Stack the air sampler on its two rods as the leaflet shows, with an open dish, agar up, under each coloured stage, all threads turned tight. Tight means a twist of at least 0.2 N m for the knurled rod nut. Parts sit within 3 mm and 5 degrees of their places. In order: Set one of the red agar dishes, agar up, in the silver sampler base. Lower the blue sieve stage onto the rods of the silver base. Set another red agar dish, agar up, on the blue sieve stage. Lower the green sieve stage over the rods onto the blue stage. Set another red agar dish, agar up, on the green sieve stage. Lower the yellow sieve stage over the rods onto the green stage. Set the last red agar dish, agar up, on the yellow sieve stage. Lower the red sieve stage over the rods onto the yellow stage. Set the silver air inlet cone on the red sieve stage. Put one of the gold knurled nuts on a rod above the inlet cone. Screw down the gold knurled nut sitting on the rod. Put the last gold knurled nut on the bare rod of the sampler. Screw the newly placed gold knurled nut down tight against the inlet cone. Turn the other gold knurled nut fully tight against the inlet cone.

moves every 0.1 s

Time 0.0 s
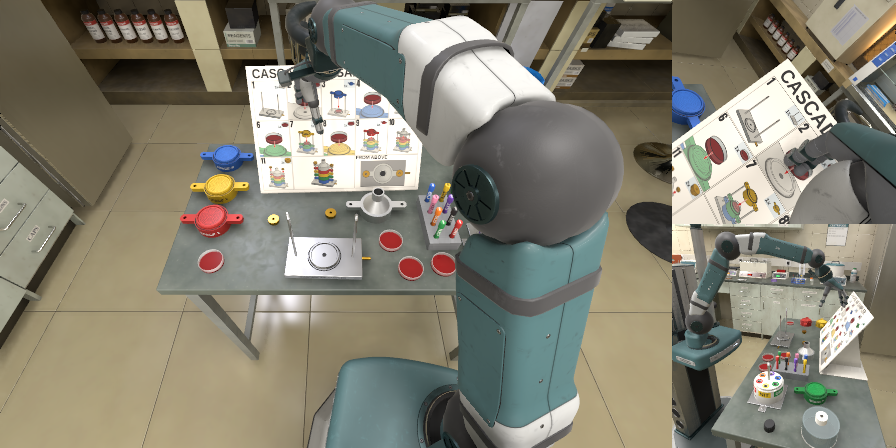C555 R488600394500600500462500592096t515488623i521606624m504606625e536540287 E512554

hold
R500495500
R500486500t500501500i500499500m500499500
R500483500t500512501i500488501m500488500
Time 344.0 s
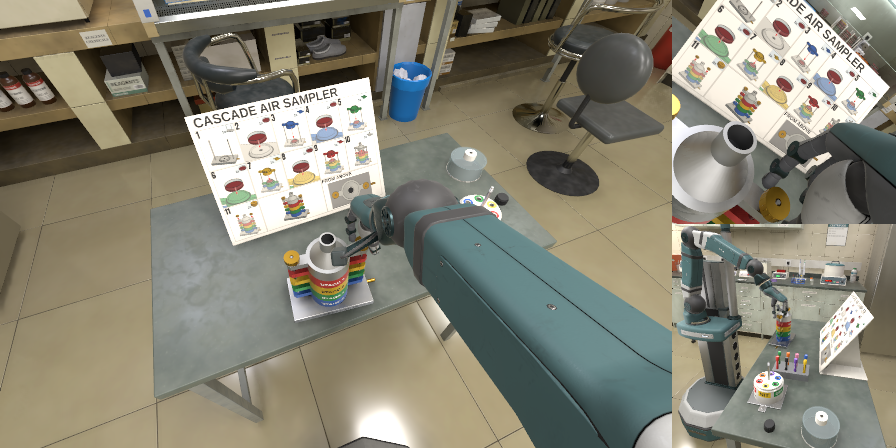C552 R514614326500600500479500598006t499533624i531564625m507545570e541533216 E570552

Rt512516498i493485496
Rt514510499i493487496
Rt513509499
Rt513509498i494487495
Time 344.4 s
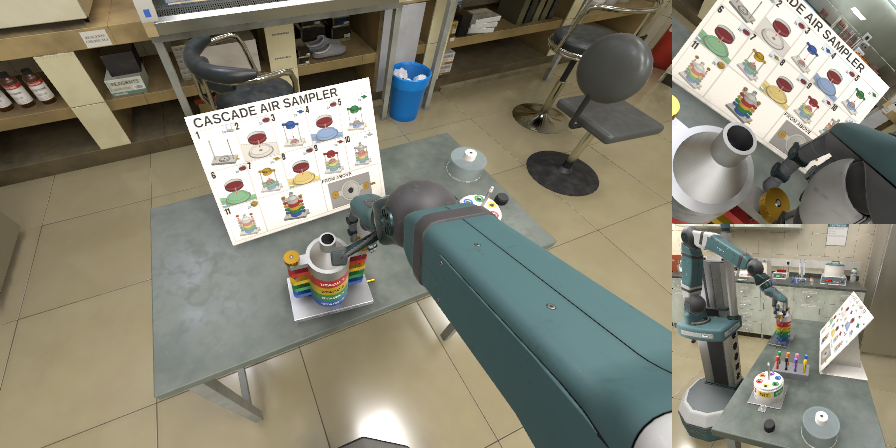C552 R514614326500600500479500598001t503537624i527562626m507545570e541533216 E570552

Rt513510497i494487495
Rt514511496i493487494
Rt515512496i493486495
Rt515513495i493486494
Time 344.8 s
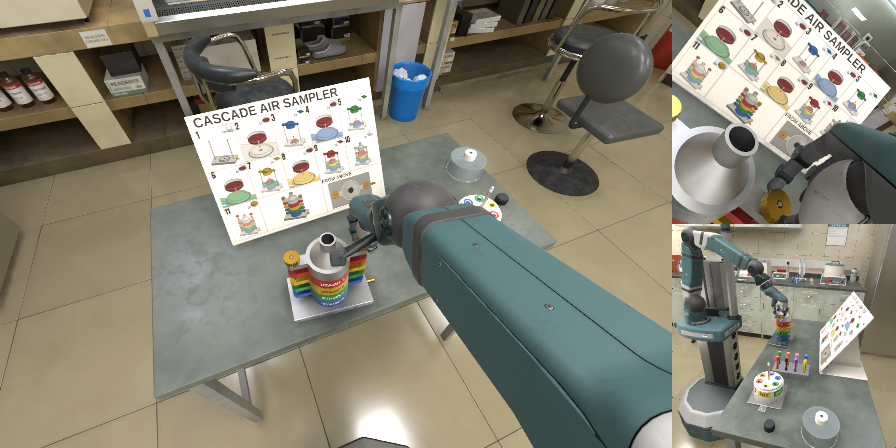C552 R514614326500600500479500598004t503535623i522565626m507545570e541533216 E570552

Rt516513495
Rt515514495i497484495
Rt510496501i497500500
R500499498t510494501i498503500
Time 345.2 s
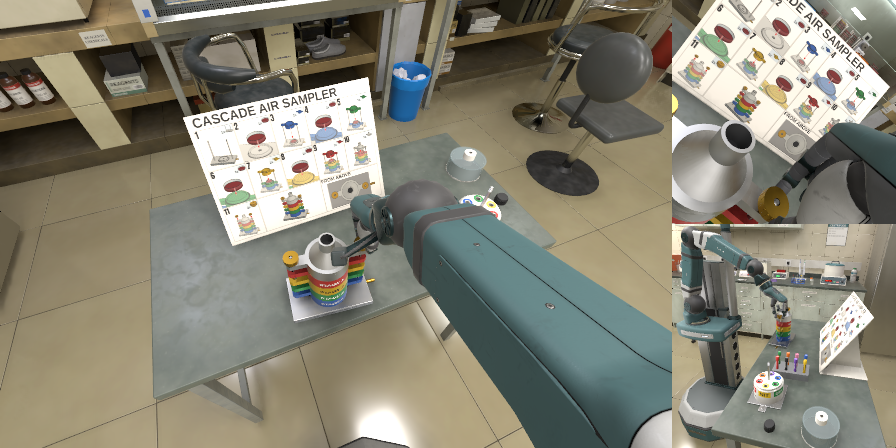C552 R514614326500600500479500598006t507534623i516567625m507545570e541533216 E570552

Rt508492501i499505500
Rt501496500i502503499
Rt493499500i507500500
R501499500t487503500i512496500
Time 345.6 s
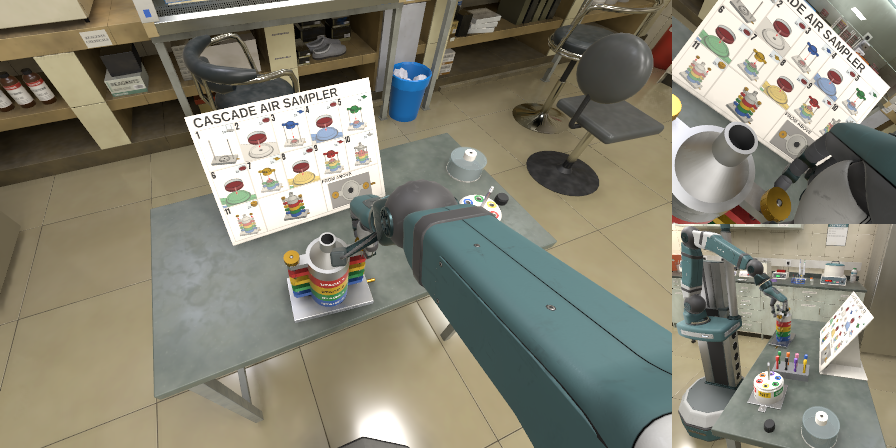C552 R514614325500600500479500598015t510527624i520571625m507545570e541533216 E570552

Rt485507500i513493500
Rt491508500i509492500
Rt500511500i501490499
Rt510515499i495486497
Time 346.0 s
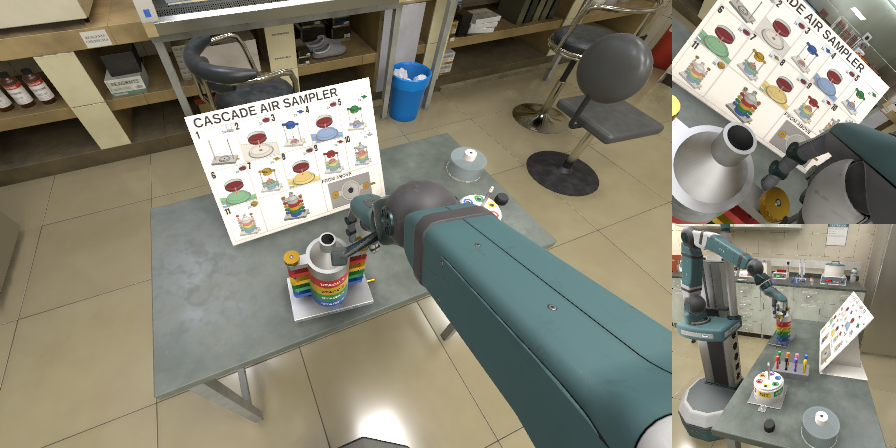C552 R514614325500600500479500598001t500537624i530562625m507545570e541533216 E570552

Rt513516497i492484495
R501500500t513509499i493488496
Rt513509498
Ri494487495
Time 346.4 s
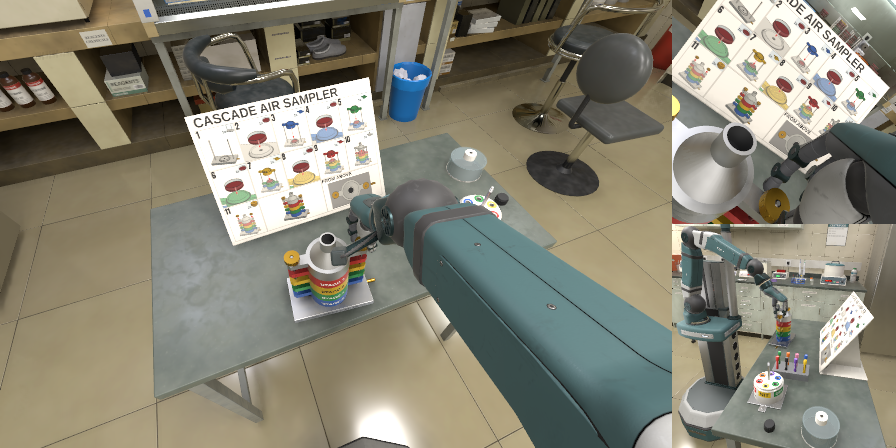C552 R514614326500600500479500598001t503537624i527563626m507545570e541533216 E570552

Rt514510497i494487495
Rt514511496i493487494
Rt515512495i493486494
Rt516513495
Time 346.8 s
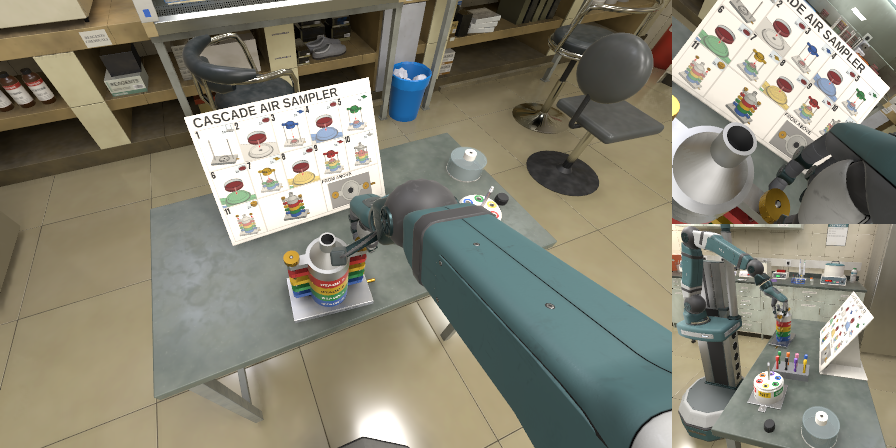C552 R514614326500600500479500598004t504536623i520565625m507545570e541533216 E570552

Ri496484495
R500499498i498484495
Rt508495501i497502500
Rt508492501i499505500
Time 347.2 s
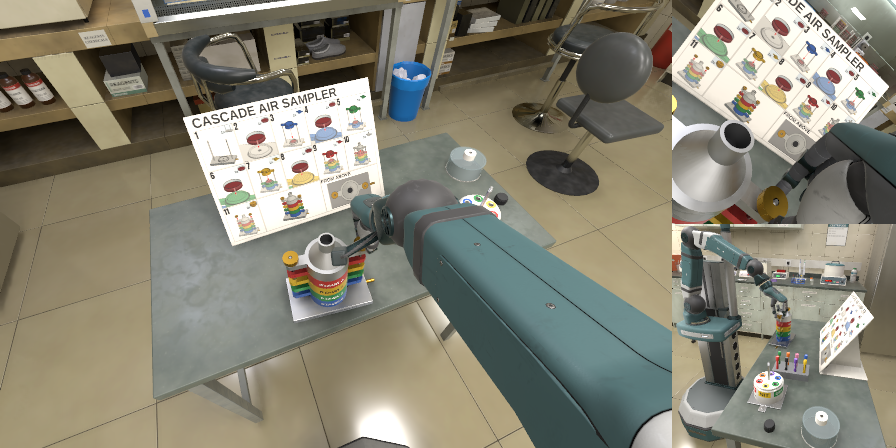C552 R514614326500600500479500598006t507535623i516567625m507545570e541533216 E570552

R498499498t506492501i501505500
Rt498497500i505502500
Rt490501500i510498500
R501500500t487505500i513494500
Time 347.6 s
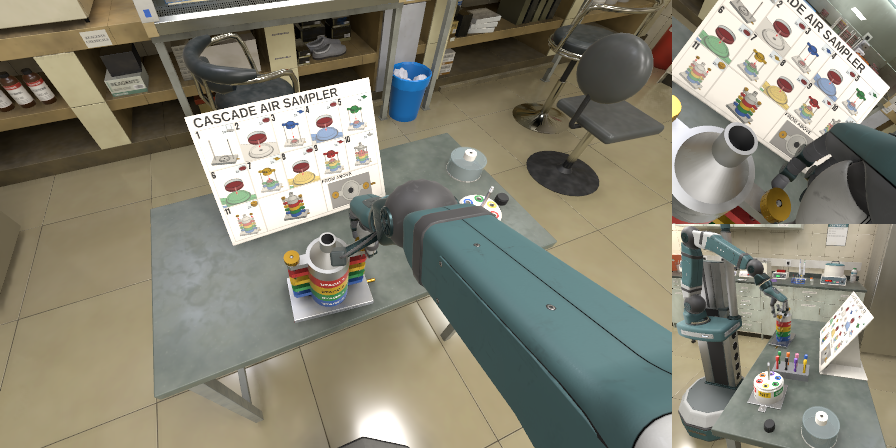C552 R514614325500600500479500598014t506528624i523570626m507545570e541533216 E570552

Rt489507500i511493500
R501500500t497509500i504491499
Rt506513499i496488497
Rt512516498i492484495
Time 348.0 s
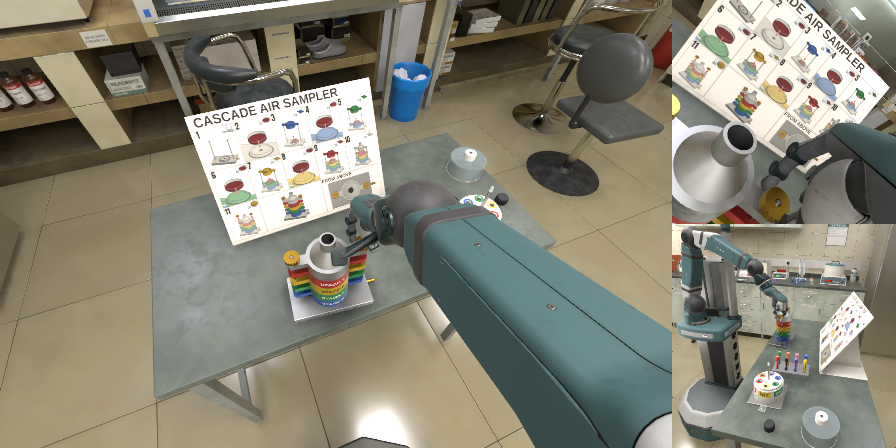C552 R514614326500600500479500598000t501538624i529562625m507545570e541533216 E570552

Rt514510499i493487496
hold
Ri494488496
Rt512509498
hold
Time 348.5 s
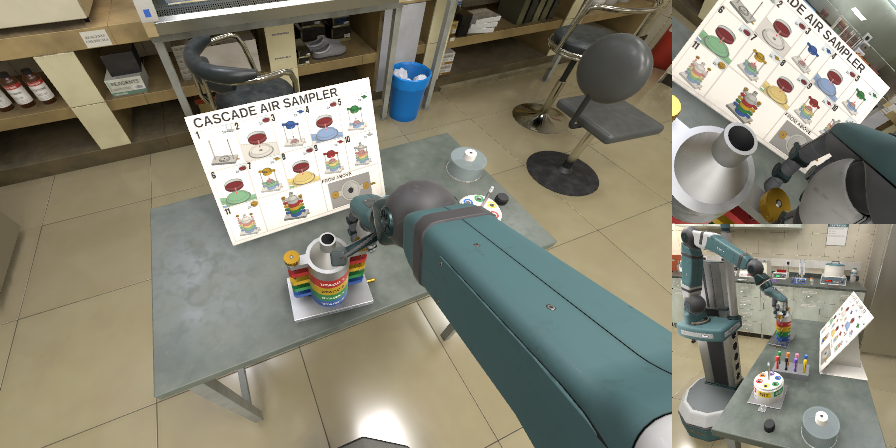C552 R514614325500600500479500598002t503537624i526563626m507545570e541533216 E570552

Rt513510497i495487495
Rt513511497i495487495
Ri495487495
Rt514512497
Rt503497501i498501500
Rt502495501i500503500
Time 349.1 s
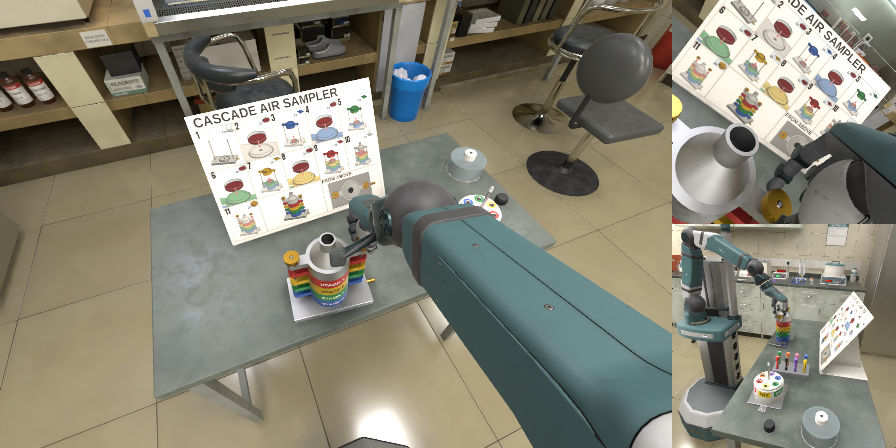C552 R514614325500600500479500598005t503535624i524565626m507545570e541533216 E570552

Rt501494501i501504500
Rt499497500i503502499
Rt496500500i504499500
Rt494503500i505497500
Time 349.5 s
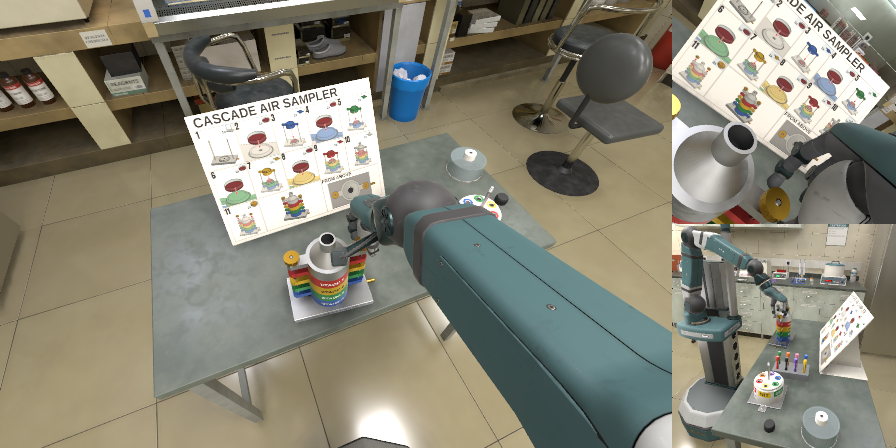C552 R514614325500600500479500598011t503530624i527568625m507545570e541533216 E570552

Rt494504500i505495500
Rt498506499i502494499
Rt505510499i497491498
Rt512514498i493486496
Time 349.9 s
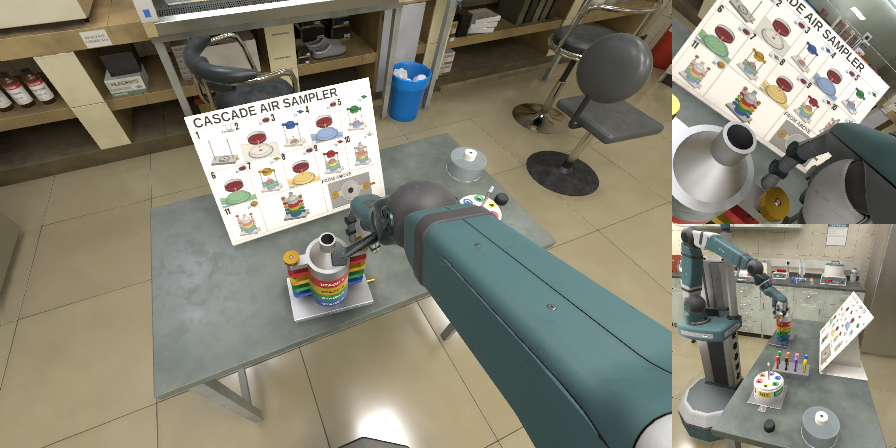C552 R514614326500600500479500598001t499537624i530563625m507545570e541533216 E570552

Rt513514497i492484495
Rt514508499i494488496
Rt513508499
hold
Ri495487496
Ri494487496
Rt512510498
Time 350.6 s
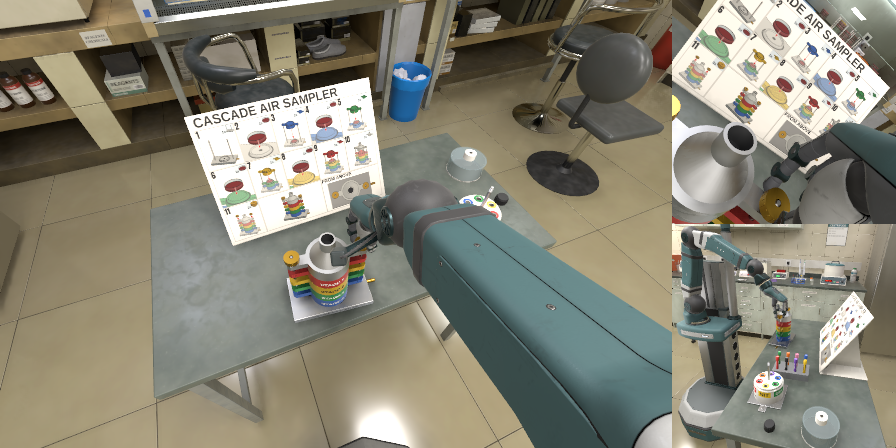C552 R514614325500600500479500598001t503537624i527563626m507545570e541533216 E570552

R501500500
Ri496487496
hold
Rt507510498i497489496
Rt501501499i500497498
Rt498495500i503503499
Rt500494500i502504500
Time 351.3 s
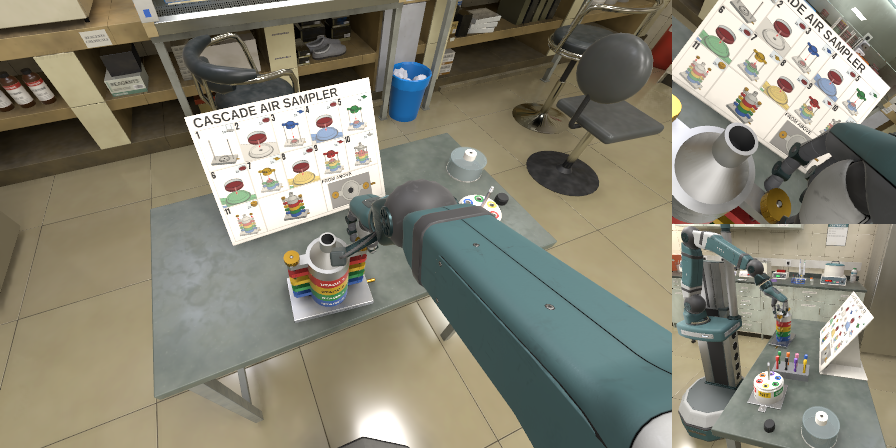C552 R514614326500600500479500598005t501534624i528565625m507545570e541533216 E570552

Rt504493500i497506500
Rt509494500i491505500
Rt512495500i488504500
Rt499500500i501500500
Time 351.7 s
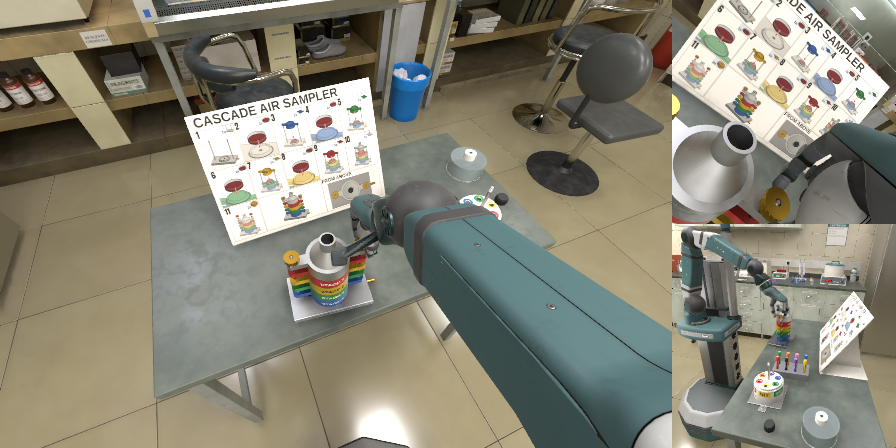C552 R514614326500600500479500598015t511527624i518571625m507545570e541533216 E570552

Rt501499500i499499500m500499502
Rt505497500i497499500m500499505
hold
Rt504493500i496503500
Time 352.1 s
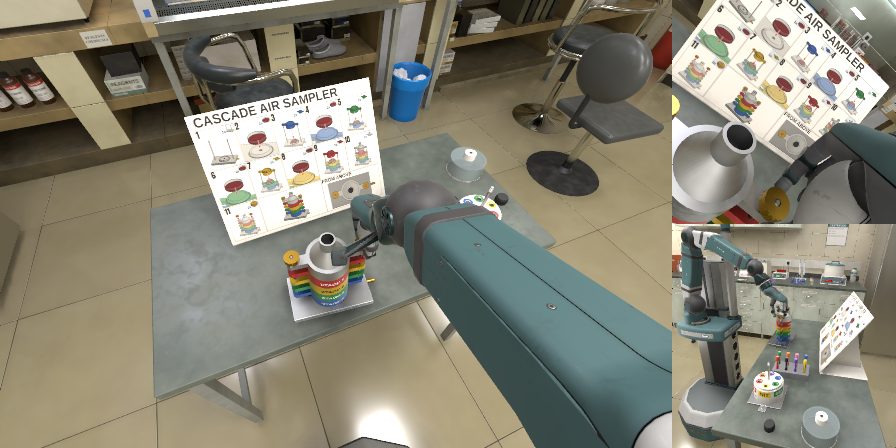C552 R514614326500600500479500598017t515525624i516570625m507544574e541533216 E570552

hold
hold
hold
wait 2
R500490500t501499501i500502500
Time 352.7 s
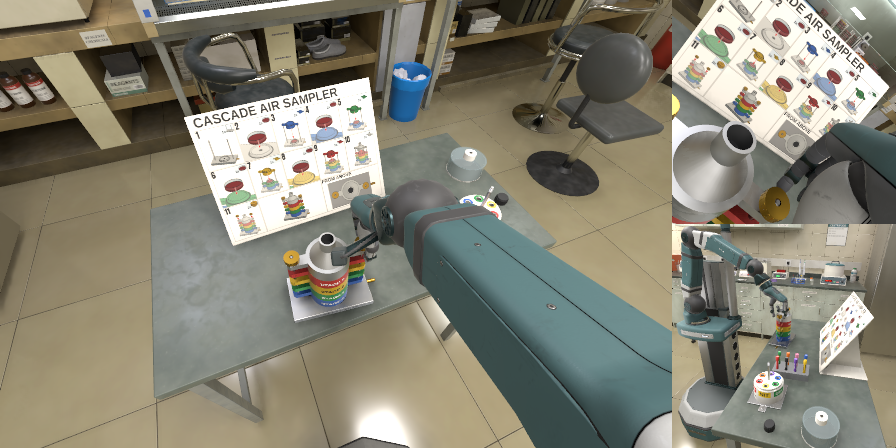C552 R514614326500600500479500598023t514520624i515573625m507544574e541533216 E570552

R499479500
R494469499500499500500
R487465498500497500500
R476470496500495500500
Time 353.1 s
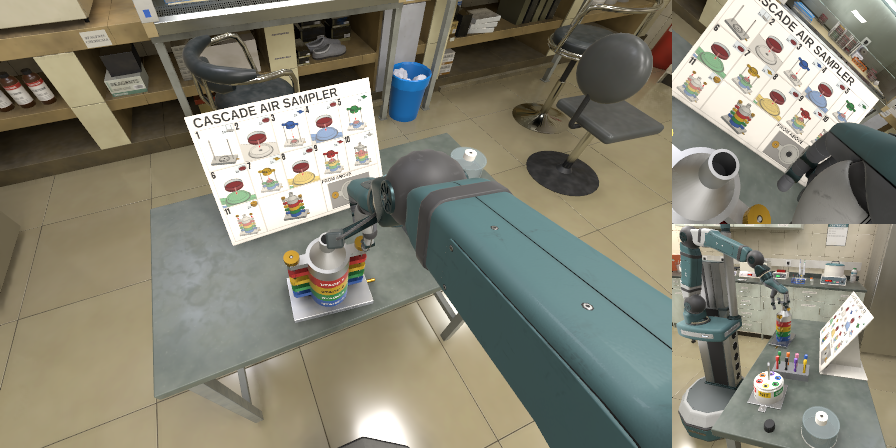C552 R512603325500600500477500597025t515519625i515575625m507544574e541533213 E570552

R467480494500493500500
R460492492499491500500
R457500490500491500500
R459505489500492501500
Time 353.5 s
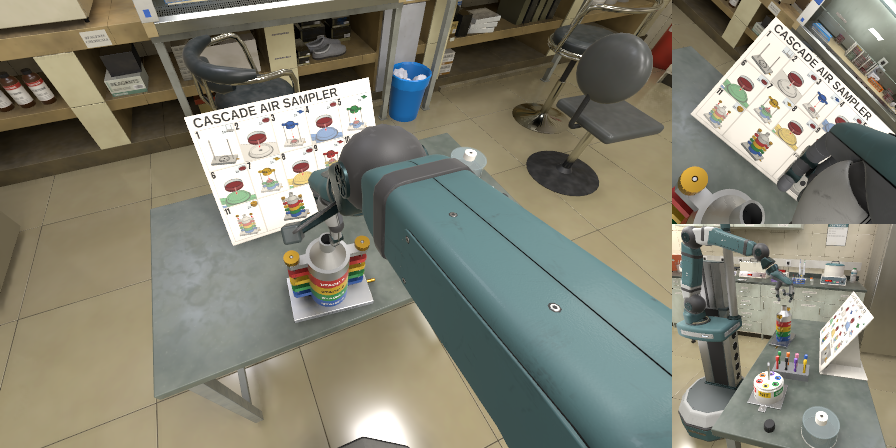C552 R497598322500600500466500594025t515519625i515575625m507544574e539533214 E570552

R464507489500493501500
R470512491500494500500
R476518492500495500500
R485520494500497500500
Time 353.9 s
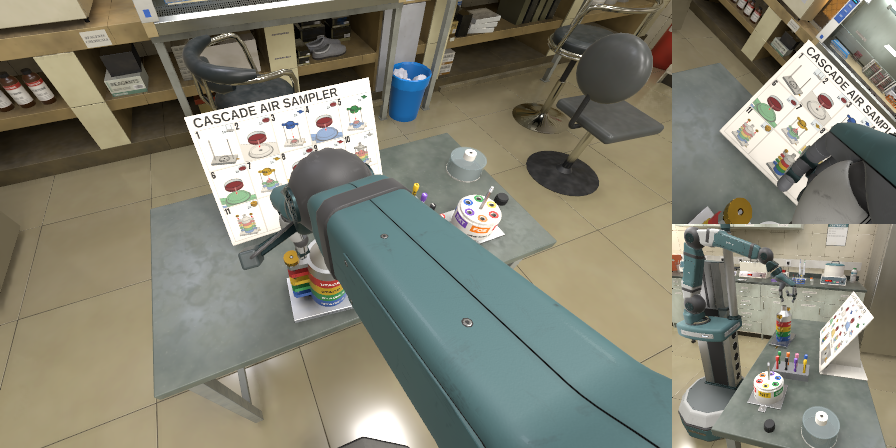C552 R485603319500600500458500591025t515519625i515575625m507544574e537533216 E570552

R493518496
R497511499
R499504499500500500500
R500500500
